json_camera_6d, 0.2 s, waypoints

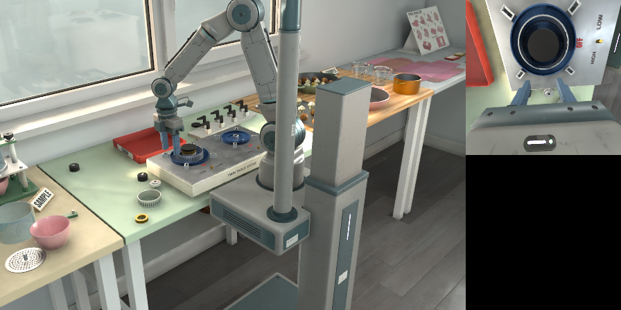R -213 -22 1588, 4 90 43, 69 29 -66, 53. Base. Camera 795, -1 -90 -44
{"arm": {"position": [-0.213, -0.022, 1.588], "rotation": [0.725, -0.320, 0.610, 0.688, 0.291, -0.665], "gripper": 0.053}, "base": [0.000, 0.000, 0.000]}

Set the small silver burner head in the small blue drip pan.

{"arm": {"position": [-0.243, 0.022, 1.566], "rotation": [0.734, -0.310, 0.604, 0.675, 0.229, -0.702], "gripper": 0.053}, "base": [0.000, 0.000, 0.001]}
